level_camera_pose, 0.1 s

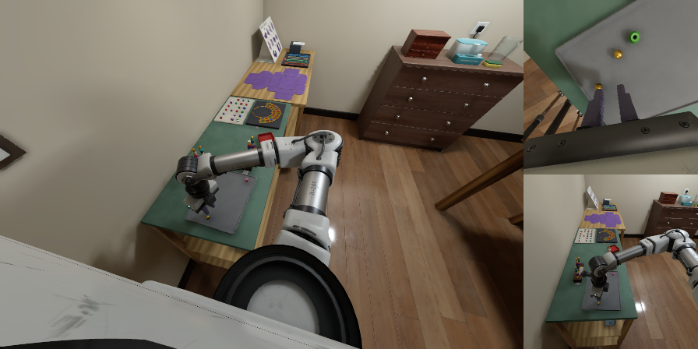R -200 599 309, 1 100 0, 51 0 86, 22. Base. Camera 650, 0 79 62, 100 0 0
R450650327501600500551500586022 B500500500

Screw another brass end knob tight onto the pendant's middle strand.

R448652323500600500550500587022
